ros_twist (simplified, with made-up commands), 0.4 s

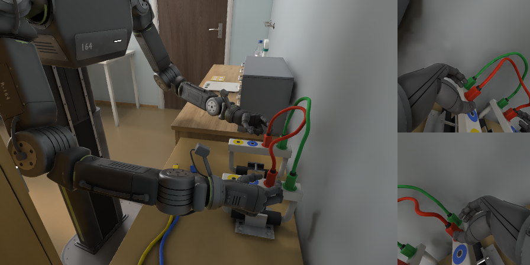R 626 -118 917, 34 91 -24, 94 -35 0, 28, tips 13 19 104, 20 59 106, 5 59 105, -9 34 53, -18 33 49. L 569 108 916, 48 -87 -15, -88 -48 -1, 39, tips 13 -13 104, 20 -65 105, 6 -65 105, -8 -34 54, -18 -34 49. Base. Camera 639 -521 1246, -34 80 -49, 92 40 0

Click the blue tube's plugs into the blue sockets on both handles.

right_twist: {linear: {x: 0.000, y: 0.000, z: -0.001}, angular: {x: 0.00, y: 0.00, z: 0.00}}
right_gripper: {position: 0.028}
right_thumb: {thumb_x: 0.000, thumb_y: 0.000, thumb_z: 0.000}
right_index: {index_x: 0.000, index_y: 0.000, index_z: 0.000}
right_middle: {middle_x: 0.000, middle_y: 0.000, middle_z: 0.000}
right_ring: {ring_x: 0.000, ring_y: 0.000, ring_z: 0.003}
right_little: {little_x: 0.000, little_y: 0.000, little_z: 0.000}
left_twist: {linear: {x: -0.128, y: -0.014, z: -0.005}, angular: {x: 0.68, y: 0.23, z: -0.05}}
left_gripper: {position: 0.040}
left_thumb: {thumb_x: 0.000, thumb_y: 0.000, thumb_z: 0.000}
left_index: {index_x: 0.000, index_y: 0.000, index_z: 0.000}
left_middle: {middle_x: 0.000, middle_y: 0.000, middle_z: 0.000}
left_ring: {ring_x: 0.000, ring_y: 0.000, ring_z: 0.000}
left_little: {little_x: 0.003, little_y: 0.003, little_z: 0.005}
cmd_vel: {linear: {x: 0.000, y: 0.000}, angular: {z: 0.000}}
